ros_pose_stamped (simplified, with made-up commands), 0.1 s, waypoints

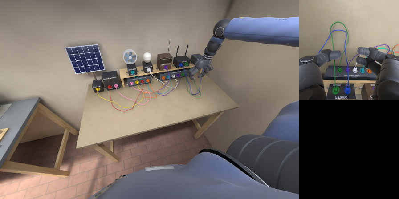R 696 -575 1028, 9 5 -99, -3 100 5, 41, tips 0 -33 159, 15 31 160, -15 31 160. Base. Head -15 49. Camera 130 -29 1546, 63 -16 -76, -26 -97 0
pose: {position: {x: 0.6962, y: -0.5753, z: 1.0284}, orientation: {x: -0.016, y: 0.998, z: 0.026, w: 0.046}}
gripper: {position: 0.0409}
thumb: {thumb_x: 0.0000, thumb_y: -0.0325, thumb_z: 0.1588}
index: {index_x: 0.0152, index_y: 0.0308, index_z: 0.1601}
middle: {middle_x: -0.0152, middle_y: 0.0310, middle_z: 0.1602}
base: {forward: 0.0000, left: 0.0000, turn_left: 0.000}
head: {pan: -0.260, tilt: 0.856}

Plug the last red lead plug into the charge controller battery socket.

pose: {position: {x: 0.6685, y: -0.6807, z: 1.0470}, orientation: {x: -0.015, y: 0.999, z: 0.023, w: 0.043}}
gripper: {position: 0.0414}
thumb: {thumb_x: 0.0000, thumb_y: -0.0319, thumb_z: 0.1591}
index: {index_x: 0.0152, index_y: 0.0311, index_z: 0.1602}
middle: {middle_x: -0.0152, middle_y: 0.0316, middle_z: 0.1604}
base: {forward: 0.0000, left: 0.0000, turn_left: -0.001}
head: {pan: -0.251, tilt: 0.855}
